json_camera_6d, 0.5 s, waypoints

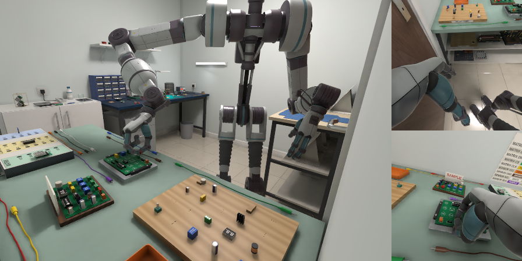R -222 93 775, 15 99 1, -77 12 -62, 0, tips 25 48 133, 28 67 135, 9 56 78. L 441 63 900, -24 70 67, 34 -59 74, 119, tips 21 14 152, 30 -130 154, 6 -130 154. Base. Camera 376, 2 -95 -31
{"right": {"position": [-0.222, 0.093, 0.775], "rotation": [0.615, -0.089, -0.784, -0.774, 0.121, -0.621], "gripper": 0.000, "thumb": [0.025, 0.048, 0.133], "index": [0.028, 0.067, 0.135], "middle": [0.009, 0.056, 0.078]}, "left": {"position": [0.441, 0.063, 0.900], "rotation": [-0.910, -0.404, 0.094, 0.337, -0.587, 0.736], "gripper": 0.119, "thumb": [0.021, 0.014, 0.152], "index": [0.030, -0.130, 0.154], "middle": [0.006, -0.130, 0.154]}, "base": [0.000, 0.000, 0.000]}

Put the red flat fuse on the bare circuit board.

{"right": {"position": [-0.211, 0.096, 0.763], "rotation": [0.612, -0.088, -0.786, -0.777, 0.119, -0.618], "gripper": 0.000, "thumb": [0.027, 0.057, 0.129], "index": [0.029, 0.059, 0.130], "middle": [0.009, 0.056, 0.078]}, "left": {"position": [0.441, 0.063, 0.901], "rotation": [-0.910, -0.404, 0.094, 0.337, -0.587, 0.736], "gripper": 0.119, "thumb": [0.021, 0.013, 0.152], "index": [0.030, -0.130, 0.154], "middle": [0.006, -0.130, 0.154]}, "base": [0.000, 0.000, 0.000]}
